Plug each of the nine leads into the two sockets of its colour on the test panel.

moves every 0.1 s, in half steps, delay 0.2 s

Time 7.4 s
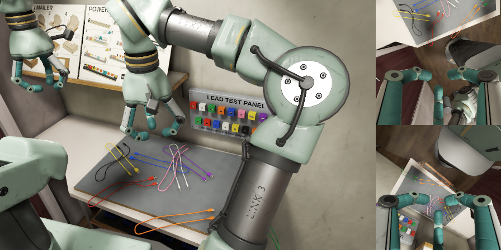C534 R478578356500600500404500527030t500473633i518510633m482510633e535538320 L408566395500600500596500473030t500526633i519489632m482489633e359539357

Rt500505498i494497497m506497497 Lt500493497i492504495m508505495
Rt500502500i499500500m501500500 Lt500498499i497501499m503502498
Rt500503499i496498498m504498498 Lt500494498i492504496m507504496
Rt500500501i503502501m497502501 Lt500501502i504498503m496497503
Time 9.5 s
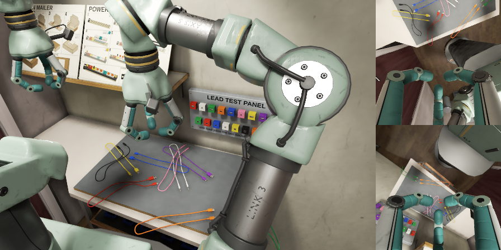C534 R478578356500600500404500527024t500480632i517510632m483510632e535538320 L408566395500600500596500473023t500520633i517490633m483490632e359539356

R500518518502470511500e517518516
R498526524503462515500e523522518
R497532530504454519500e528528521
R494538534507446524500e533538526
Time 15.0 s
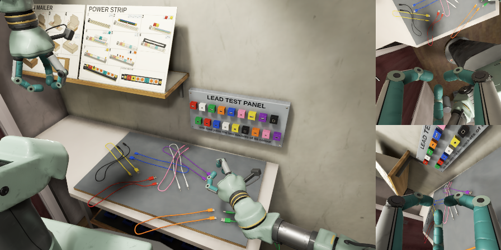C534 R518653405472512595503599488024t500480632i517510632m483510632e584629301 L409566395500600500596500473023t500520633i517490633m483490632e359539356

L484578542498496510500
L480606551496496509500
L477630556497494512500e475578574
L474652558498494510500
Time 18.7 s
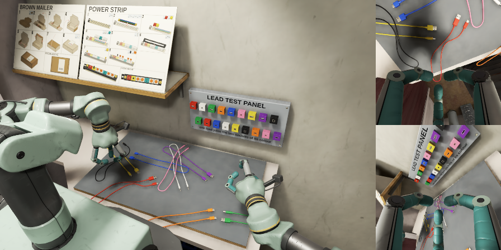C534 R539653402495512599501599488024t500480632i517510632m483510632e580629285 L423658430500600500595500468024t500520633i517490633m483490632e353599420

B507504484
hold
hold
hold
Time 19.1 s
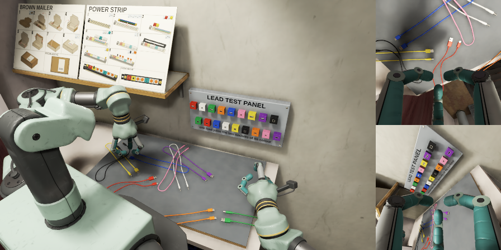C534 R549653399505512599499599488024t500480632i517510632m483510632e577629278 L436658439500600500591500458024t500520633i517490633m483490632e365599436

hold
hold
L510508494500506500500
L523518481500512500500
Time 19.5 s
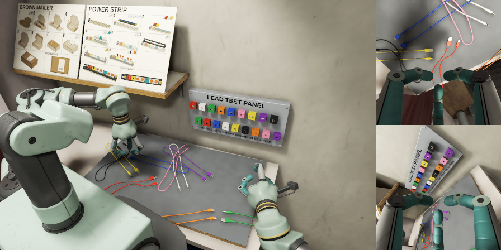C534 R549652397505512599499599488024t500480632i517510632m483510632e577629278 L436657438500600500591500458024t500520633i517490633m483490632e365599436

L547538464500524500500
L569558450500534500500
L586578440500542500500
L593590435500546500500
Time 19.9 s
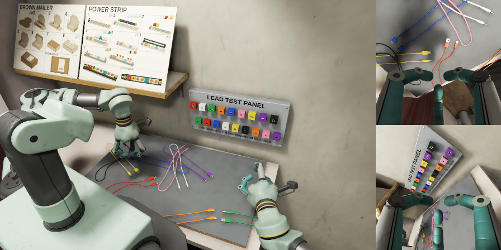C534 R549653398505512599499599488024t500480632i517510632m483510632e577629278 L439660436500600500588500453024t500520633i517490633m483490632e369599437

L591594435500544500500
L584590437499540498500
R497496497 L566574447499530498500
L546556461499520498500
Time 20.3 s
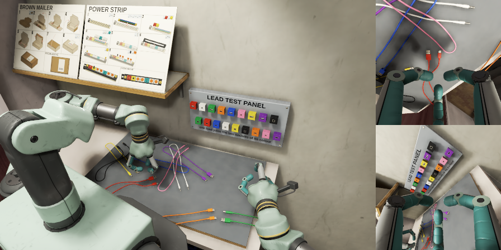C534 R549653398505512599499599488024t500480632i517510632m483510632e577629278 L453674427499600500575501434024t500520633i517490633m483490632e385605442

L526532477
hold
hold
hold
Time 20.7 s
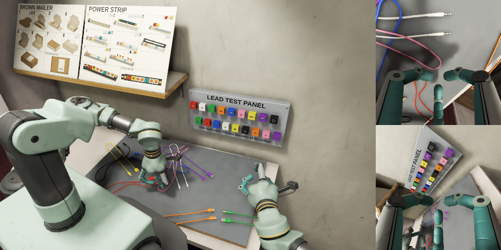C534 R549653398505512599499599488024t500480632i517510632m483510632e577629278 L462684421500600500565500424024t500520633i517490633m483490632e397612443

hold
L498508500
L497520497502500500500
L497538497
L495548497
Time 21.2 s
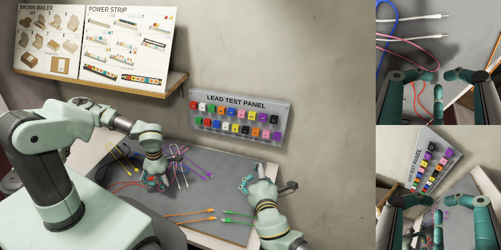C534 R549653398505512599499599488024t500480632i517510632m483510632e577629278 L463685420500600499565500424024t500520633i517490633m483490632e398613443

L496548499
L496540499
L498526500
L498516500
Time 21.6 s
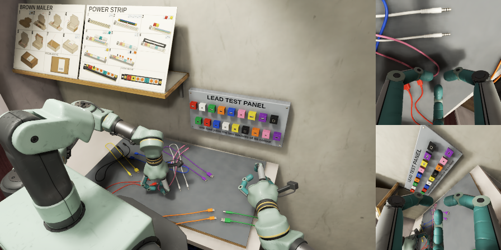C534 R549653398505512599499599488024t500480632i517510632m483510632e577629278 L462692420500600500564500424024t500520633i517490633m483490632e398617443

hold
hold
hold
Lt500495500i496503500m504502500
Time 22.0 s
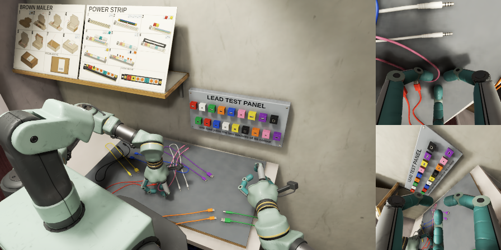C534 R549652398505512599499599488024t500480632i517510632m483510632e577629278 L462695420500600500564500424023t500520632i517490632m483490632e399619443

hold
hold
L497504497t500497501i496502501m504502501
Lt500497501i496502501m503502501
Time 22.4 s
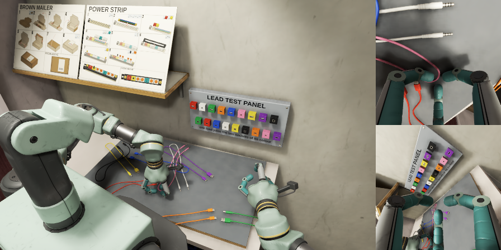C534 R549653398505512599499599488024t500480632i517510632m483510632e577629278 L462695420500600500564500424018t500516632i515491632m485491632e399619443

Lt500497501m504502501
Lt500496500i496503500m504503500
Lt500496500i496503500m504503500
Lt500496500i496503500m504503500
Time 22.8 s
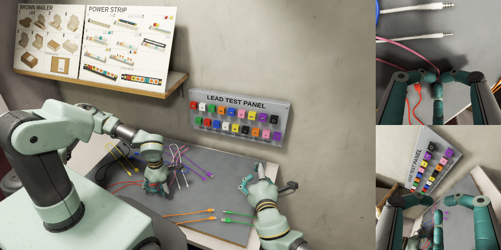C534 R549653398505512599499599488024t500480632i517510632m483510632e577629278 L463695420500600501565500424012t500513632i512493633m487492632e399619443

Lt500496500i496502500m504503500
Lt500496500i496502500m504502500
Lt500495500i496503500m504502500
Lt500495500i496503500m504503500
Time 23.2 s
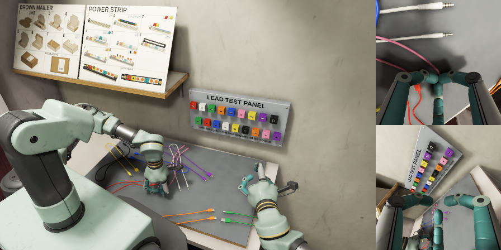C534 R549653398505512599499599488024t500480632i517510632m483510632e577629278 L463695420500600501565500424002t500508632i508495632m492495632e399619443

Lt500500499i495504499m505503499
Lt500498498i498502498m502502498
Lt500495497i494504496m506504496
Lt500492495i491505493m509505493
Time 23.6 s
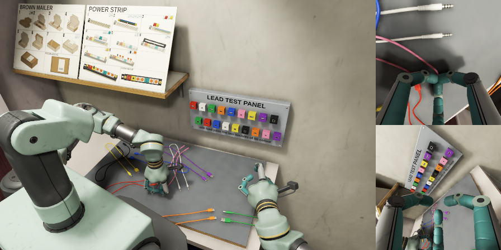C534 R549652398505512599499599488024t500480632i517510632m483510632e577629278 L463695420500600501564500424000t500507634i507495634m493496634e399619443

Lt500491494i489506492m511506492
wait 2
L496504499
L497500497
L495492495
L492482490
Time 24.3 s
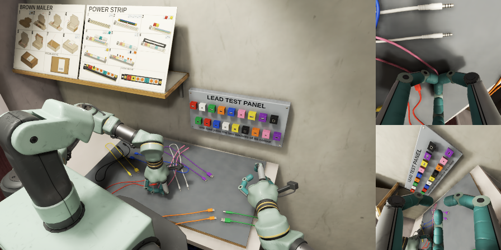C534 R549653398505512599499599488024t500480632i517510632m483510632e577629278 L463695420500600501564500424000t500507633i507496633m493496633e399619443

L490466483
L487450475
L486436464
L483426457
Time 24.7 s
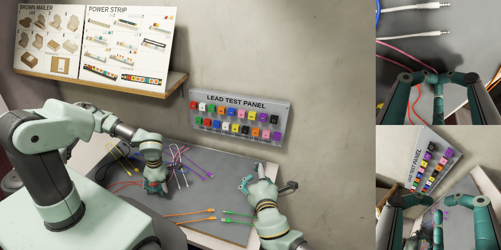C534 R549653398505512599499599488024t500480632i517510632m483510632e577629278 L462692418500600500564500424000t500507633i507496633m493496633e398618443

L482418455
L480416452
L480414452
L481414450
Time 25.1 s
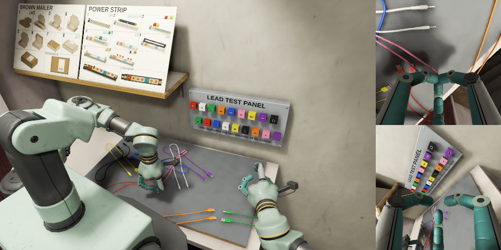C534 R549652398505512599499599488024t500480632i517510632m483510632e577629278 L460683413500600500564500424000t500507633i507496633m493496633e398612443

L483414451
L483414451500498500500
L486412454500492500500
L488412454500488500500
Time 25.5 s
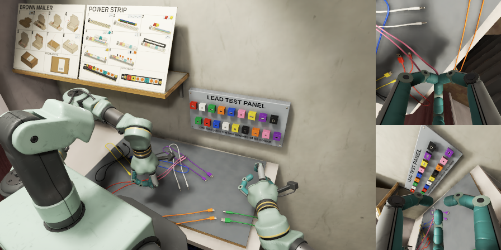C534 R549653398505512599499599488024t500480632i517510632m483510632e577629278 L457667404500600500565500424000t500507633i507496633m493496633e399604443

L492410455500482500500
L495412458500480502500
L497414458498478501500
L496418462498478501500
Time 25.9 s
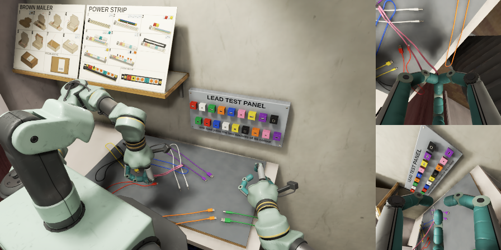C534 R549653398505512599499599488024t500480632i517510632m483510632e577629278 L455654397500600501570500428000t500507633i507496633m493496633e401595442

L497432469500482500500
L497450477500486500500
L497470485
hold
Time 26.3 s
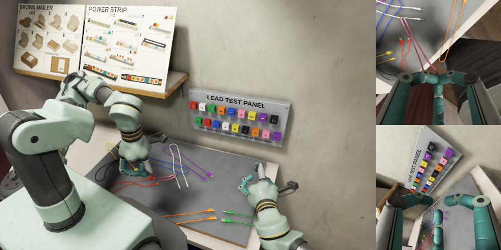C534 R549653398505512599499599488024t500480632i517510632m483510632e577629278 L455641392500600500577500436000t500507633i507496633m493496633e405587440

hold
hold
hold
hold
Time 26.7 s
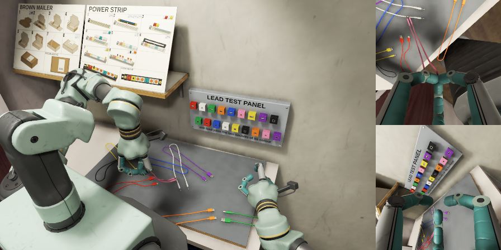C534 R549653398505512599499599488024t500480632i517510632m483510632e577629278 L455639390500600500579500438000t500507633i507496633m493496633e406585439

hold
hold
hold
hold
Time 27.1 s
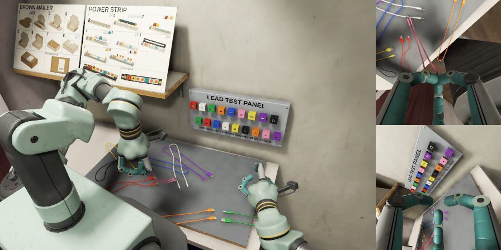C534 R549653398505512599499599488024t500480632i517510632m483510632e577629278 L455639390500600500579500438000t500507633i507496633m493496633e406585439

hold
hold
L494492501500496500500
L490484506500490500500
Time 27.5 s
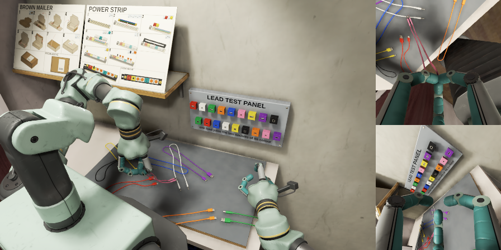C534 R549653398505512599499599488024t500480632i517510632m483510632e577629278 L455639390500600500579500438000t500507633i507496633m493496633e406585439

L485470513500482498500
L481460520500474498500
L476452523500468500500
L475448527500464500500
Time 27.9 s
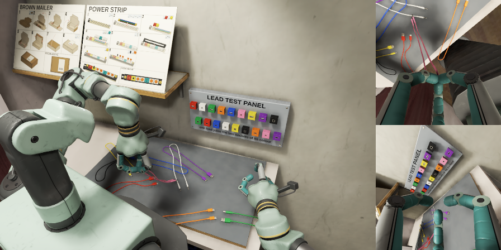C534 R549653398505512599499599488024t500480632i517510632m483510632e577629278 L455637391500600500581500442000t500507633i507496633m493496633e404584439

L477448530500458500500
L481450530500452500500
L485454531500444500500
L491460531500438500500
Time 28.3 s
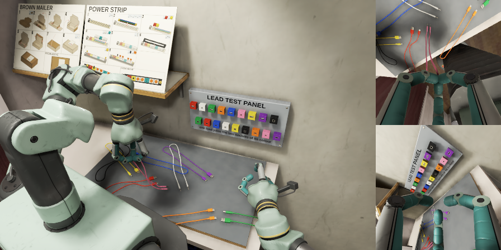C534 R549653398505512599499599488024t500480632i517510632m483510632e577629278 L451630396500600500591500458000t500507633i507496633m493496633e397581438

L508470520502434500500
L525478506502432500500
L551490485502434500500
L571500467500436500500
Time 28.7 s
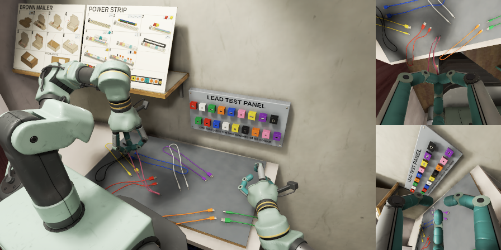C534 R549653398505512599499599488024t500480632i517510632m483510632e577629278 L450623401500600500599500489000t500507633i507496633m493496633e392578437

L584514456500446500500
L589524451500456500500
L590532449500468500500
L589540451500478498500
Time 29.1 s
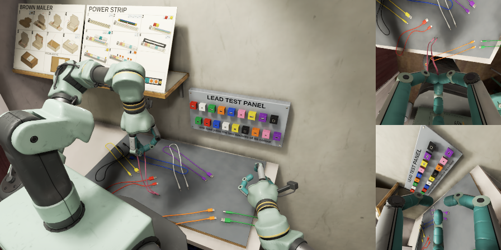C534 R549653398505512599499599488024t500480632i517510632m483510632e577629278 L462623396500600500596500527000t500507633i507496633m493496633e404577437

L589544451500484498500
L587548450500488498500
L585552452500490498500
L583558453500492498500
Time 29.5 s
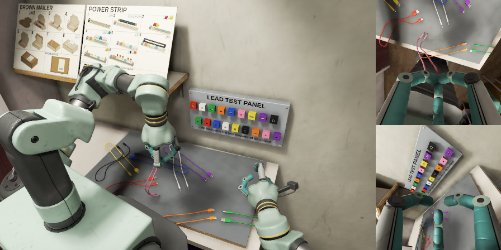C534 R549653398505512599499599488024t500480632i517510632m483510632e577629278 L476630389499600501592500540000t500507633i507496633m493496633e422580434

L576566456
L571574459
L566580462
L564584463
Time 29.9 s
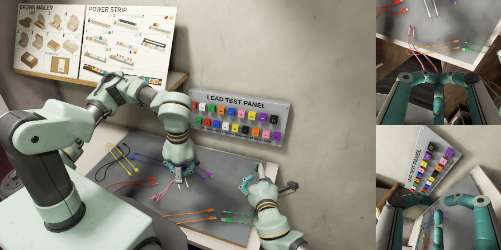C534 R549653398505512599499599488024t500480632i517510632m483510632e577629278 L490640382500600501590500543000t500507633i507496633m493496633e438585430

L562586463
L560588463
L557590466
L550592470
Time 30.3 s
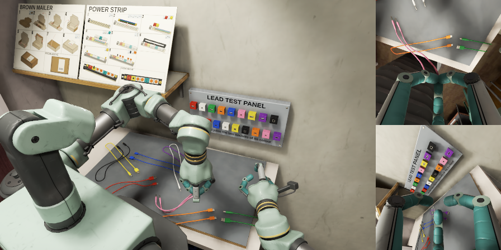C534 R549653398505512599499599488024t500480632i517510632m483510632e577629278 L500651377499600501590500544000t500507633i507496633m493496633e450594426

L543598475
L536602478
L531604481
L529602482
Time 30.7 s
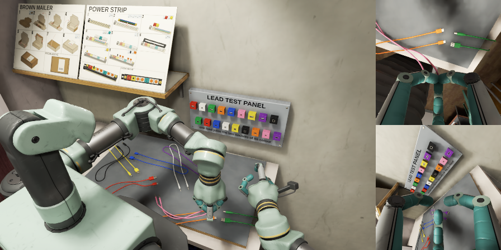C534 R549653398505512599499599488024t500480632i517510632m483510632e577629278 L509669371500600501590500544000t500507633i507496633m493496633e459604420

L524594485
L520582486
L514566491
L510550494
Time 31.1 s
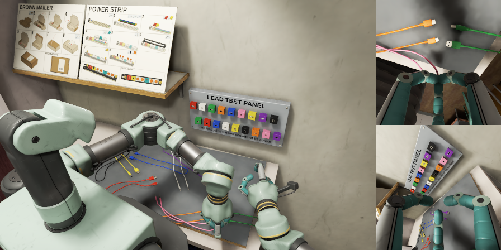C534 R549653398505512599499599488024t500480632i517510632m483510632e577629279 L514683369500600501590500544000t500507633i507496633m493496633e464615416

L505534497
L501522496i490506492m510506492
Lt500496496i494504494m506503494
L498504500t500505498i502499497m498499497
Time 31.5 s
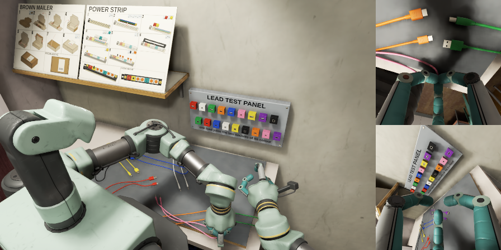C534 R549653398505512599499599488024t500480632i517510632m483510632e577629279 L516693368500600501590500543000t500507633i507496633m493496633e465622414

Lt500510500i508496499m492495499
Lt500511500i509495500m491494500
L496498499m493496502
Lt500502500
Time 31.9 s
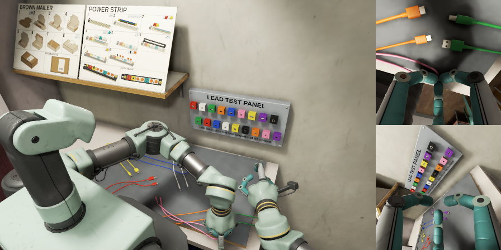C534 R549653398505512599499599488024t500480632i517510632m483510632e577629279 L517695368500600501590500543010t500514632i511494631m489494631e465623414

hold
L498496500
L498490500
L496482499
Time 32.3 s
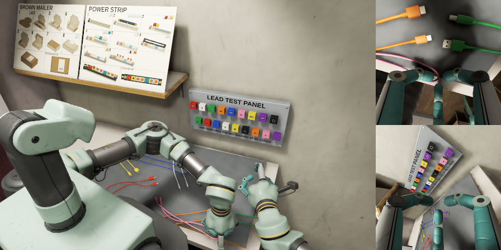C534 R549653398505512599499599488024t500480632i517510632m483510632e577629279 L516695368500600501590500543020t500518633i516491632m484491633e465623414

L492464500
L487446505e493476511
L477428509e482462523
L470418514
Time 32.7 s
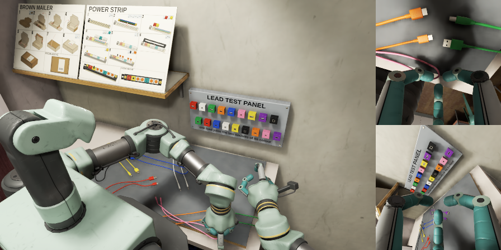C534 R549653398505512599499599488024t500480632i517510632m483510632e577629279 L516692368500600501590500543020t500518633i516491632m484491633e465622414

L470426514
L475442511
L482464506
hold
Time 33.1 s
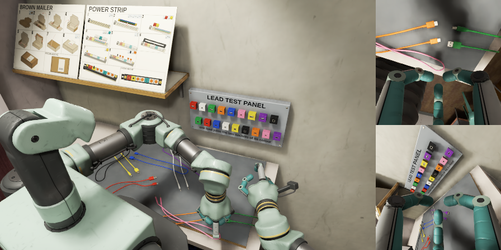C534 R549653398505512599499599488024t500480632i517510632m483510632e577629279 L513681369500600501590499543020t500518633i516491632m484491633e462615418

hold
hold
hold
R496498493t500502500i498499500m502499500 L486498507500504500500t500497500i497502500m503502500
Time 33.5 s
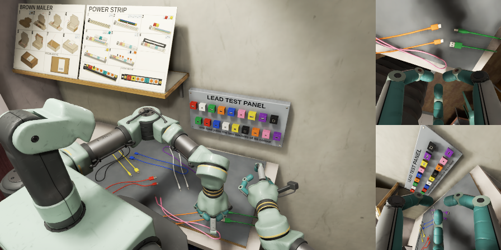C534 R549653398505512599499599488024t500480632i517510632m483510632e577629278 L511677370500600501590500543020t500518633i516491632m484491633e461612419

R494498488t500504498i495497497m505497497 L471498518500508500500t500497499i498501499m503502498
R492498482t500502500i498499500m502499500 L446498537500518500500t500497500i498501500m503501500
R492498482t500504498i495497497m505497497 L424496554498526500500t500498499i498501499m503501498
R493498486t500499501i501501501m499501501 L406496569500534500500t500496498i495503497m505503497
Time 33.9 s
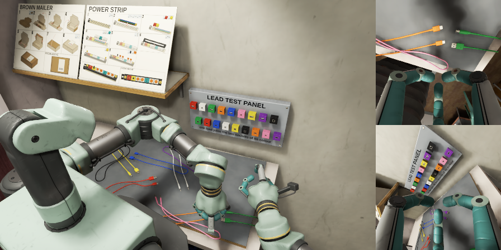C534 R549653397505512599499599488018t500483632i515509631m485509631e577629278 L509677372500600501591500541015t500515632i514492632m487493632e460612420

Rt500499501i501501502m499501502 L394498576500538500500t500499500i499500500m501501500
Ri502501502m498501502 L389500579500540500500t500501501i500500501m498499501
L387502581500542502500m497498502
L385508580500542502500
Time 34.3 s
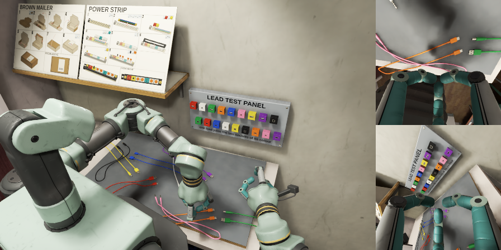C534 R548653395505512599499599488017t500483632i514509631m486509631e576629276 L497677381500600501596499527008t500512631i511494630m490494630e447610429

L385514580500542502500i501500501
L387518581500540500500
L389520579500538500500
L394522576500534500500
